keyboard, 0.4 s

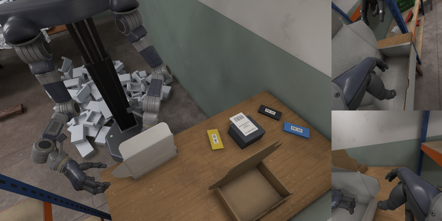R -285 647 199, 75 64 17, 38 -21 -90, 70, tips 15 5 125, 24 89 125, 6 89 125, -10 41 66, -22 39 60. L -148 750 349, 3 100 0, 34 -1 94, 66, tips 15 -6 124, 23 -88 125, 6 -87 125, -10 -40 66, -22 -39 59. Base. Camera 1643, -6 79 61, 100 8 0

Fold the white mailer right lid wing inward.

R> d24 r6 s57 i3 e6 l6 L> d2 f37 s3
